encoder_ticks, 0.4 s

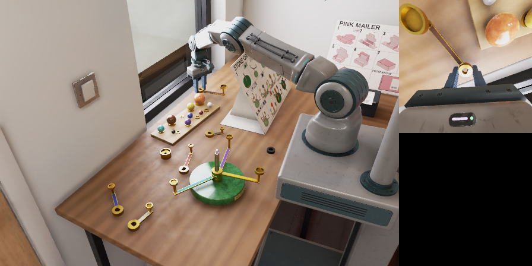R joints 19 73 -31 50 33 62 -18, 657 -358 37, 1 -2 -100, 45 89 -1, 33. Torso joints 610. Base. Camera 79 883 758, 35 -74 -58, -91 -41 -3
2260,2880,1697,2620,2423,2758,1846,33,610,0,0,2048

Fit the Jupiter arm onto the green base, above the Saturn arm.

2088,2677,1653,2949,2361,2559,1790,0,610,0,0,2048
